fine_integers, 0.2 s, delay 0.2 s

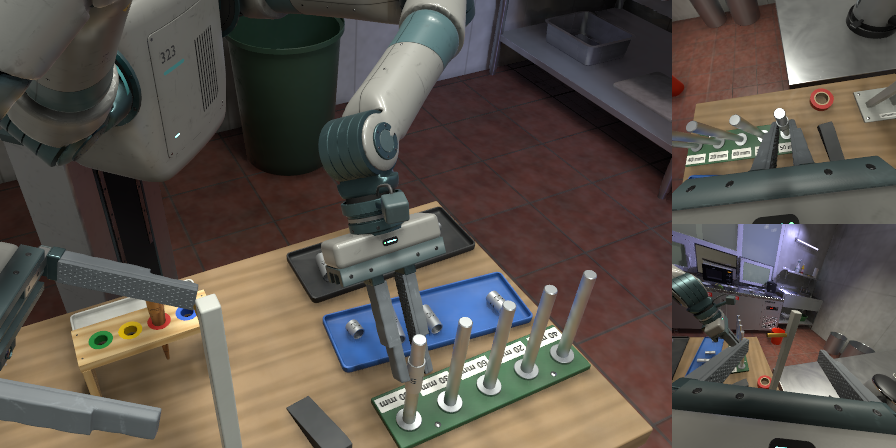R 411 -536 305, 93 28 -24, 31 -94 10, 128. L 577 -329 109, 40 -40 -82, -71 -71 0, 19. Camera 652 -813 728, -25 72 -64, 94 33 1
41106,-53642,30534,-23424,-4740,-18589,12800,57679,-32919,10894,25860,-10727,8086,1890

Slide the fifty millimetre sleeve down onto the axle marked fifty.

41105,-53642,30530,-23419,-4749,-18610,12800,57659,-32965,5601,25860,-10749,8094,0
